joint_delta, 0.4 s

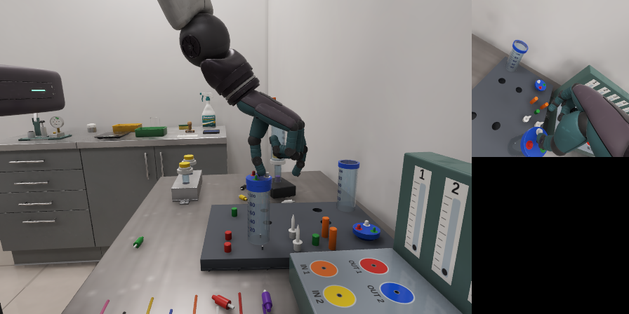R joints -7 48 7 106 34 -13 -30, 577 124 158, 0 2 -100, 100 8 0, 27, tips 16 18 125, 15 78 125, 6 43 74, -10 40 66, -21 39 60. Torso joints 881. Base. Camera 594 -337 290, -19 95 -23, 98 19 -3

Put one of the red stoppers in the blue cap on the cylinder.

R532434524585510469493502t499498500i500500500m499500500r500500500l500500500
